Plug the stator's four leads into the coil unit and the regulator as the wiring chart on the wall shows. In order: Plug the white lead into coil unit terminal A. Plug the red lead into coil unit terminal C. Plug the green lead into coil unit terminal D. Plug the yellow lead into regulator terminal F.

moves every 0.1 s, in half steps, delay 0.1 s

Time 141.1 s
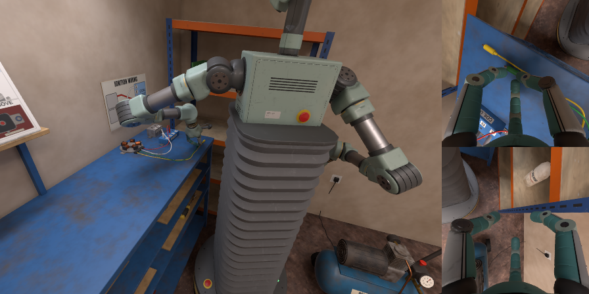C529 R629648475470580552568479570059t500462646i532519647m468519647e649586376 L476636502515591539565521427012t500510647i519489647m491495647e419571429

hold
hold
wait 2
L501500499492502503500t500510500i502499500m491495500
L501502499483502506500t500519500i509494500m484491500
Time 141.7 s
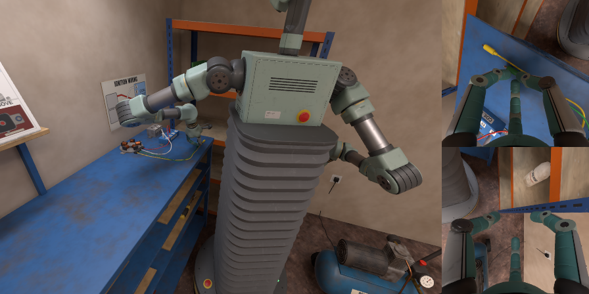C529 R629648475470580552568479570059t500462646i532519647m468519647e649586376 L476636502515591539565521427009t500510647i515491646m491495647e419571429

L503506500471500511500t500525500i516490500m478487500
L503508500465500514500t500519500i516491500m482490500
L503508500465500514500
L501506501471502511500
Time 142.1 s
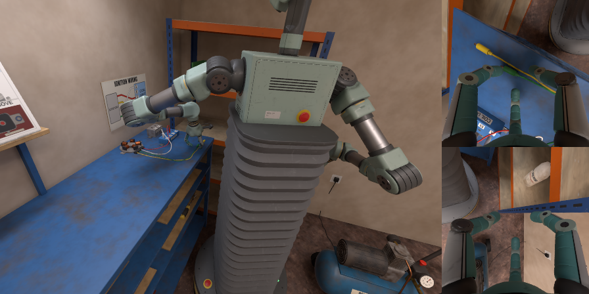C529 R629648475470580552568479570059t500462646i532519647m468519647e649586376 L476638501510596527564514425054t500536647i530482647m470483647e421573435

hold
Lm499499500
L500498497496500502500
hold
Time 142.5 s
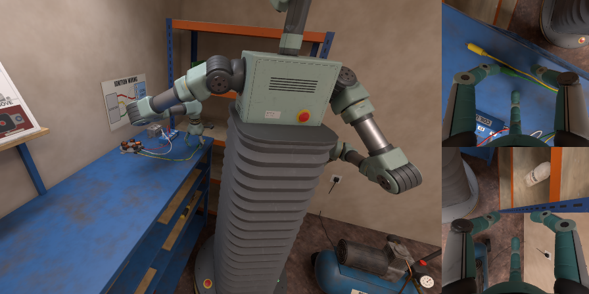C529 R629648476470580552568479570059t500462646i532519647m468519647e649586376 L476639501507598517563509423060t500538647i533481646m467481647e423575442

hold
hold
L503486500490500505500
L503476503482500508500
L504466507475500509500
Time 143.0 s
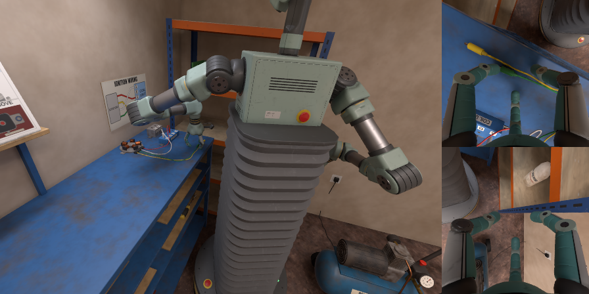C529 R629648475470580552568479570059t500462646i532519647m468519647e649586376 L476639501506599516563508423060t500538647i534481646m467481647e423575442

L504466507475500509500
L503474506482500508500
hold
hold
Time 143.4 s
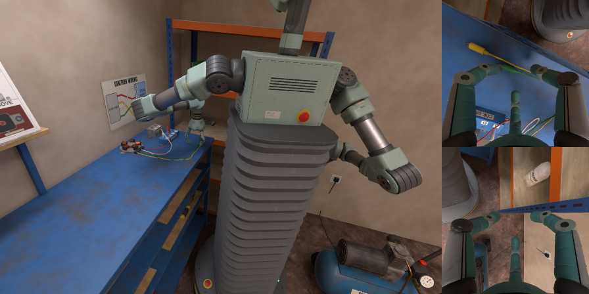C529 R629648476470580552568479570059t500462646i532519647m468519647e649586376 L476634502502600504563501422060t500538647i534481646m467481647e425574451

hold
L500496497
hold
hold
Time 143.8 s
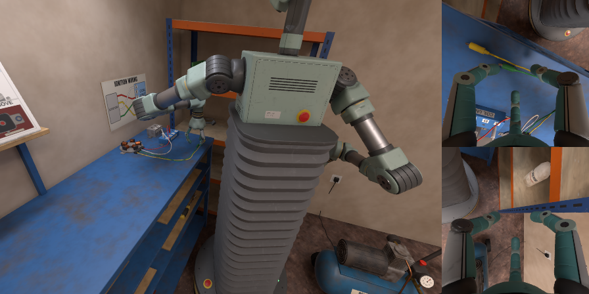C529 R629648475470580553568479570059t500462646i532519647m468519647e649586376 L476633502501600502563501422060t500538647i534481646m467481647e425573453

Lt500481500m516509500
hold
Lm514508500
hold
